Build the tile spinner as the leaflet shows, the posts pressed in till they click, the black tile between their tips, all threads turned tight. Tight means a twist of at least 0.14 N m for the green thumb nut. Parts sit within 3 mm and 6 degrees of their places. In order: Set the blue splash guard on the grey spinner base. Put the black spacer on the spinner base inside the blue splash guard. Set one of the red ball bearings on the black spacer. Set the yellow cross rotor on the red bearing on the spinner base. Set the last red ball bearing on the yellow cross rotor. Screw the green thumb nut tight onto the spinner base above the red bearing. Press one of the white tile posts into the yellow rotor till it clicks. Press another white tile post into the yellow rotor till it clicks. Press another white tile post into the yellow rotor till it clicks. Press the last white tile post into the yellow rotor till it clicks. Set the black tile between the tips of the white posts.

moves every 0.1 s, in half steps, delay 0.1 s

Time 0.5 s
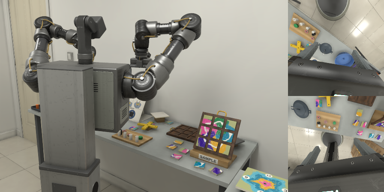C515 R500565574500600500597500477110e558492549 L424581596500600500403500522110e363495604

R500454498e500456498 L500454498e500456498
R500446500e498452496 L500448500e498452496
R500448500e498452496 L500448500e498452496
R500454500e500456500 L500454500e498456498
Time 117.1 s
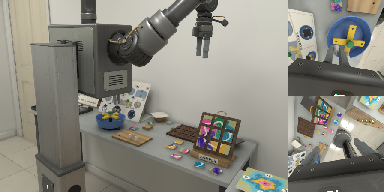C515 R566524516500600500501500400110e565451453 L458618648500600500430500429018e407515653

L500538500
L500548500
L500544500
L500534500
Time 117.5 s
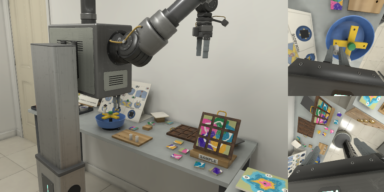C515 R566524516500600500501500400110e565451453 L458624648500600500430500429018e409519653

L500520500
L500514500
L500514498
L500514500496500502500
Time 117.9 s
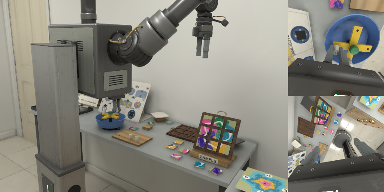C515 R566524516500600500501500400110e565451453 L458629648500600500430500429018e410523652

L500512502492500506500
L500514502492500506500
L500518500494500506500
L498522498496500504500
